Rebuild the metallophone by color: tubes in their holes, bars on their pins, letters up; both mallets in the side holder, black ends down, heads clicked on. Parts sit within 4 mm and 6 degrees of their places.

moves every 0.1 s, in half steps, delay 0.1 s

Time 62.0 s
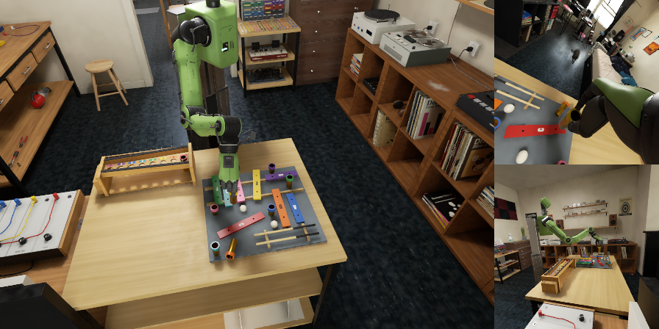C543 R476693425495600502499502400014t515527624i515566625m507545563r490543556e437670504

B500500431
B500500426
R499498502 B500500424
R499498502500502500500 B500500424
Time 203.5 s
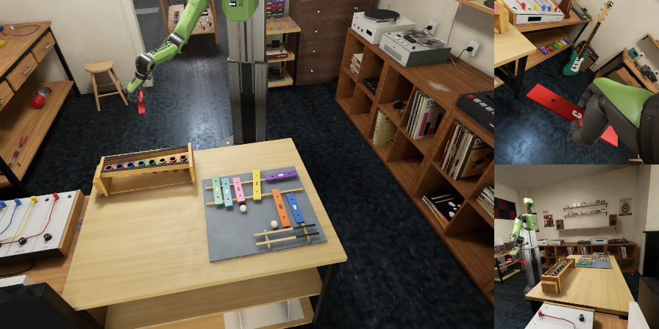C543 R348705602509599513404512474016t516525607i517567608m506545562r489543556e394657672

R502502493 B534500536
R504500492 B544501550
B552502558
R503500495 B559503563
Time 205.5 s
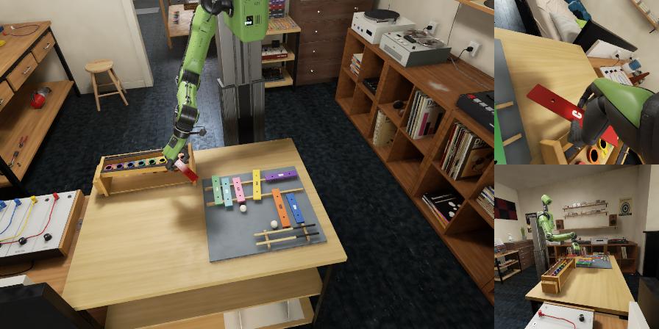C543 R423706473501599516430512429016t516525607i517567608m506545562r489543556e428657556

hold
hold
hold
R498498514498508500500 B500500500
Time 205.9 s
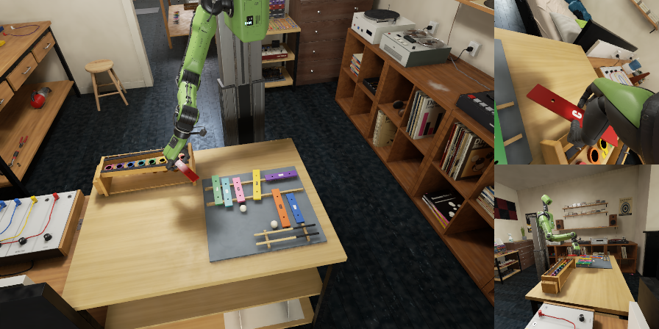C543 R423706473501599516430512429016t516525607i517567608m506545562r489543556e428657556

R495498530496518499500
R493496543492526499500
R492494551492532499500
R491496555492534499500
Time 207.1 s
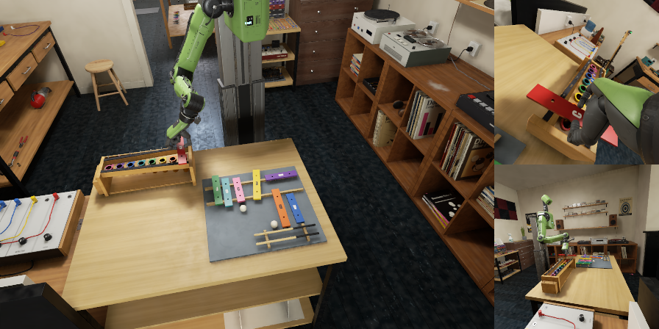C543 R419706501508600497403507479016t516525607i517567608m506545562r489543556e416661578

hold
hold
hold
hold
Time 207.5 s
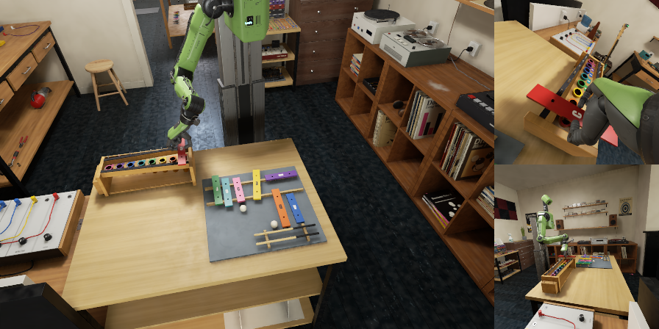C543 R419709502509600495402508482016t516525607i517567608m506545562r489543556e416662580

hold
R502498500
hold
hold
R500498500
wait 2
R500502500502500500500
R500504500
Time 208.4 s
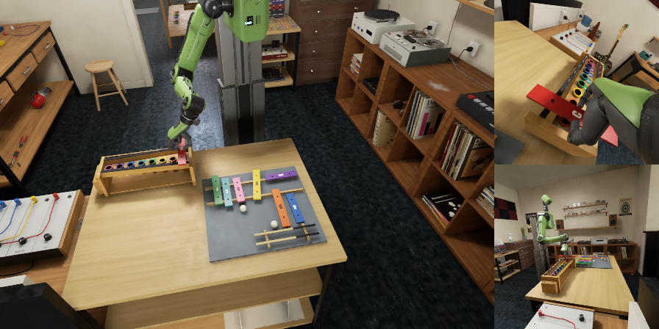C543 R419709502508600496402508482016t516525607i517567608m506545562r489543556e416662580

R500506500504502499500
R502508500
R502512500
R500518500498500498500
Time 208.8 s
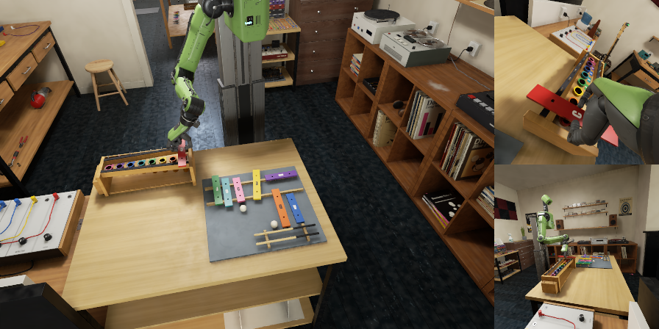C543 R419711502509600498402509483016t516525607i517567608m506545562r489543556e417662579

R500520500
R500520500496500497500
R500512502
hold
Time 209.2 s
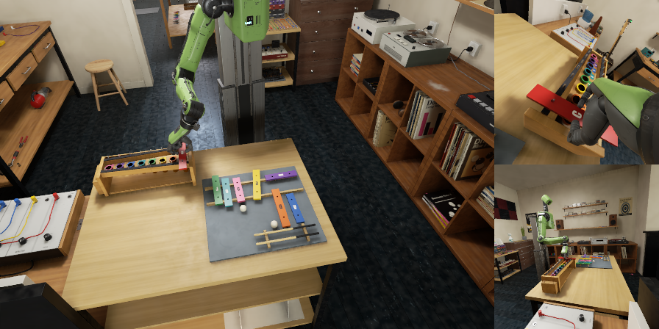C543 R419716502511599496402510483016t516525607i517567608m506545562r489543556e417663580

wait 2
Rt501507497i502491496
Rt500502499i500497499
Rt500499500i500501500
Rt499498500i499502500
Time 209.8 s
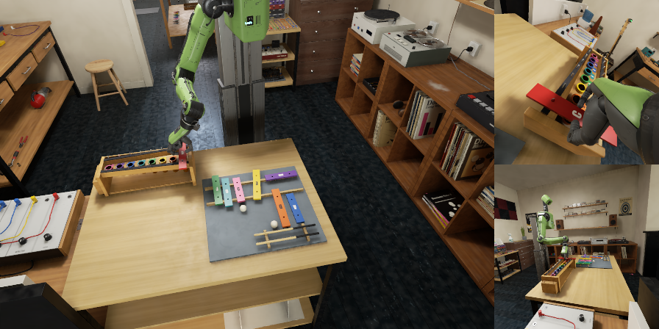C543 R419716502511599496402510483016t516525607i518567608m506545562r489543556e417663580

Rt499496500i499504500
R502500500t499495500i499505500
Rt500496500i499506500m500499505r500498504
Rt501498499m500498507r501497506
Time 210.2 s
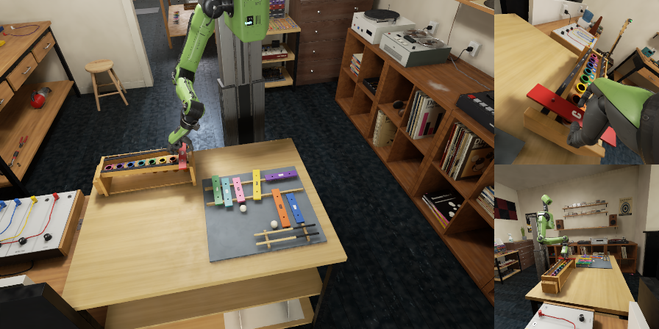C543 R419715502511599496402510483022t515521607i517571608m506545562r489543556e417663580

Ri500502499m500499508r501497507
R500500500m500499507r501499506
R500498500m500500505r500500504
R500482500500500502500r500501503
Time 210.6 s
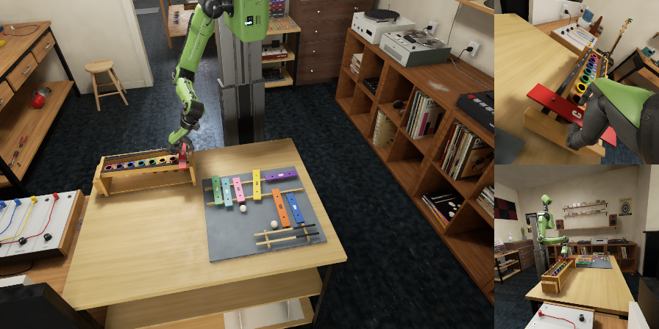C543 R419716502511599496402510483025t516519606i516575607m506544571r490539563e417663580

R500464500499500504500
R502448498499502506500
R502442498499504506500
R502460500
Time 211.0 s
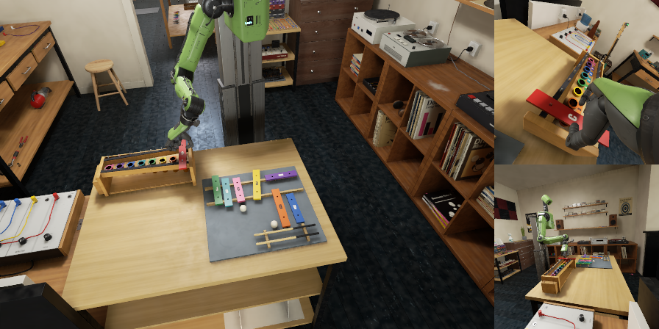C543 R419709502508600496402508483025t516519606i516575607m506543574r490540566e416662579

hold
R500498500
hold
Ri500500501
Rt500499504i499503506
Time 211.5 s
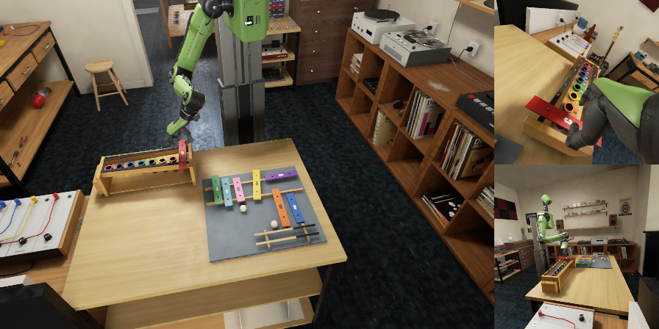C543 R419704502507600495401506485025t516519606i516575607m506543574r490540566e415661578

Rt502491513i498513515
Rt501480517i498524516
Rt498472512i500526509
Rt498478505i501516502
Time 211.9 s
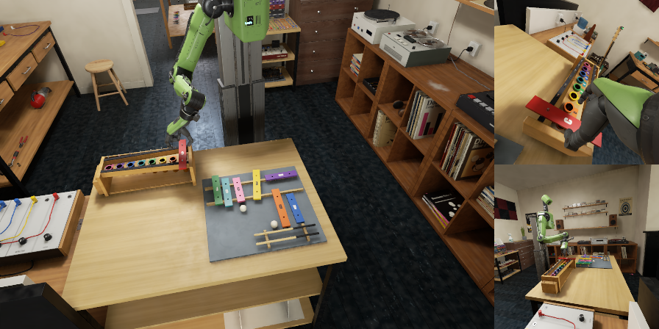C543 R419704502507600495401506485048t518506622i514595624m506543574r490540566e415661578

Ri501507499
Rt499495499
hold
R498500498500502500500t499507501i500496501
R484496489502508502500t500511501i500488502
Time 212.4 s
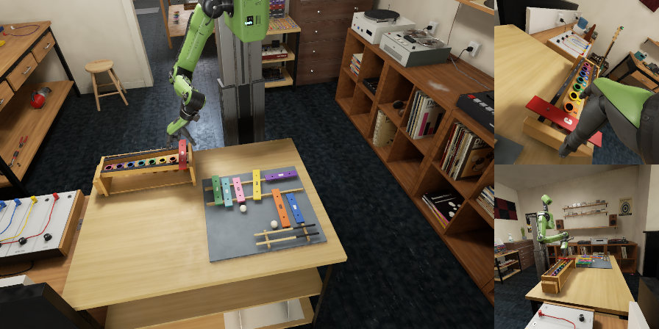C543 R419704502507600495401506485072t515488623i515606624m506543574r490540566e415661578

R465492480501518504500t500512501
R448488473501526506500t500512500i500486500
R436484469503530509500t500512500i500489500
R430480468503532509500t500513500i500489500
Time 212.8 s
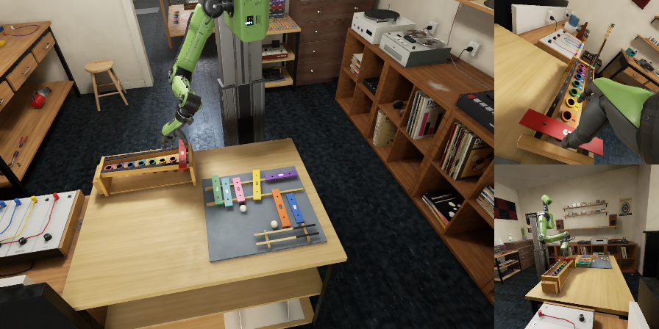C543 R413702498503600496400503496052t515501624i515592626m506544574r490540566e415659573

R430480470501534506500t500514500i500488500
R429478474501534506500t500511500i500488500
R429476478501532506500t501509499i501491499r500500499
R426474482499534506500t500499500i500498500r500499500
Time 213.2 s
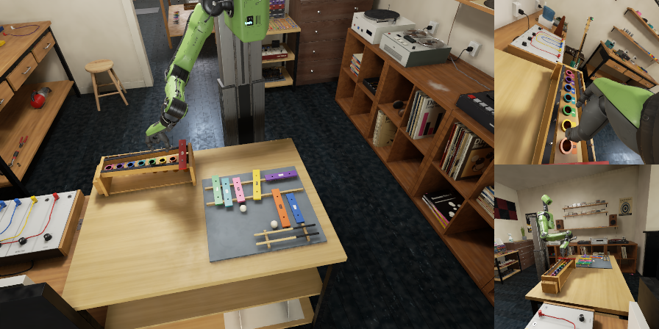C543 R397698492497600497402498521028t515517624i515577626m506544574r490540566e414653562

R428474484497534504500t500501500i500499500r500500501
R435474489498530502500t500511498i501486497m500500499r500500499
R448478495498524502500t500502500i500499500m500500501r500501500
R470486499500514502500t501509499i501492499m500500499r500500499
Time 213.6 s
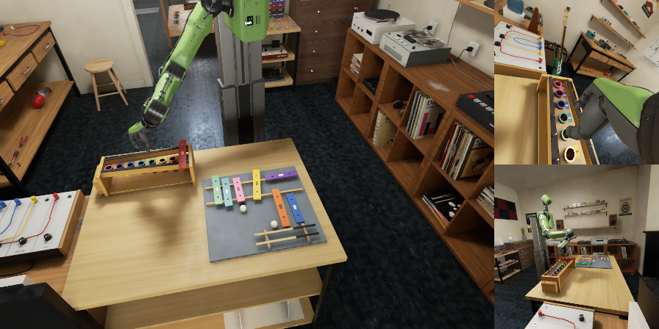C543 R382693488495600498410496544021t515521624i515571625m506543574r490540566e413644552

Rt500495501i499508501m500500501r500500501
Ri499505501
Ri499506501
hold
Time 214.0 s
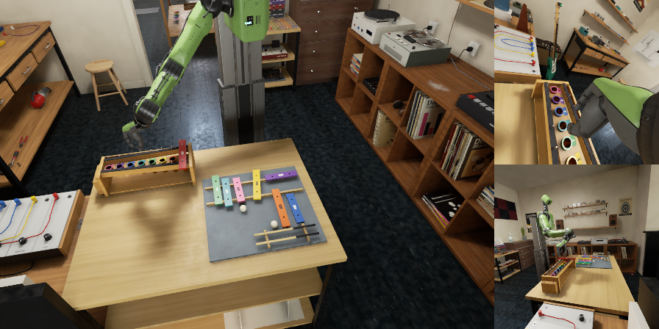C543 R378691488494600498413496550019t515523624i515571625m506543574r490540566e413642550

R500500500500500500500
B500500502
B500500510
B500500521
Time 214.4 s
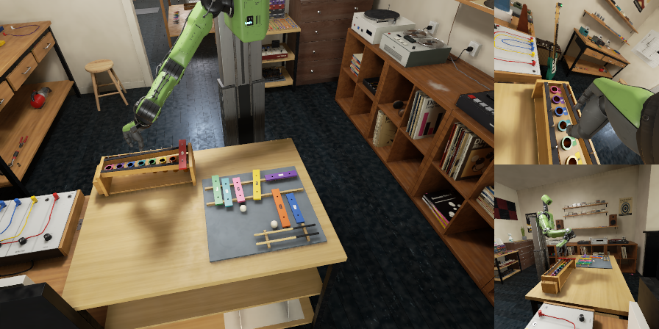C543 R378691487494600498413496550022t515521624i515573626m506543574r490540566e413642550

R504500499 B500500532
B500500542
R504498499 B500500551
B500500559
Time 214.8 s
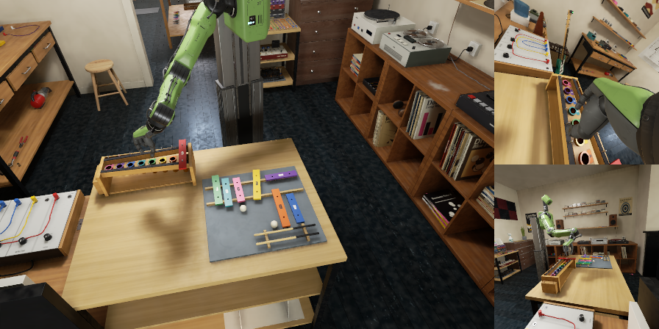C543 R395691476494600497409496540022t515521624i515573626m506543574r490540566e421642543

B500500566
R502500501500498500500 B500500571
B500500576
B500500578
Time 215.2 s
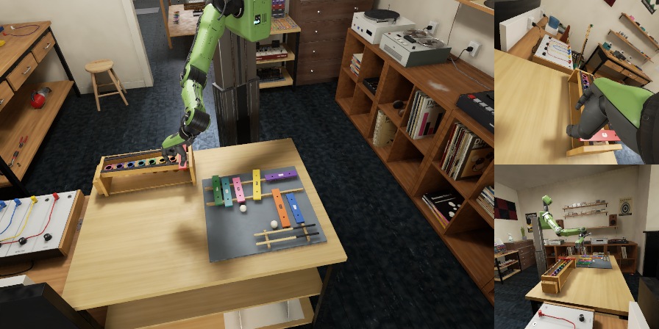C543 R428691460495600496402496520022t515521624i515573626m506543574r490540566e439642531

R502500501 B500500580
B500500580
B500500579
B500500575
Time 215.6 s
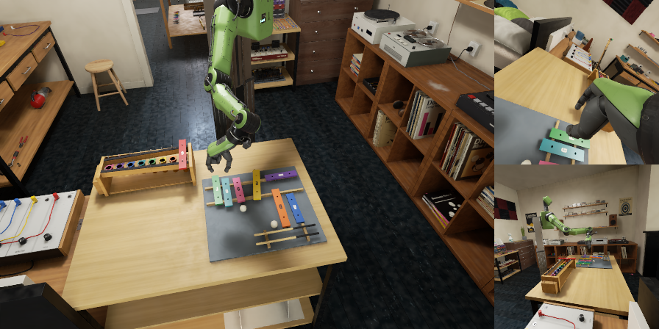C543 R471691450496600495400496496022t515521624i515573626m506543574r490540566e465642522

B500500570
B500500564
B500500558
B500500549
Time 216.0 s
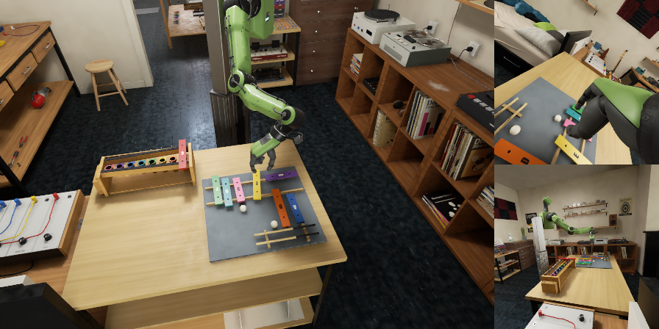C543 R509691450497600494403496476022t515521624i515573626m506543574r490540566e489642519

B500500539
R497498499 B500500529
B500500519
R497500499
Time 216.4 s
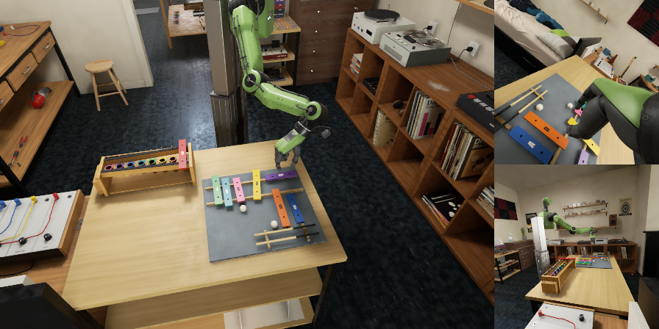C543 R529691453498600494406496465022t515521624i515573626m506543574r490540566e503642520

R497500499500502500500
hold
hold
hold
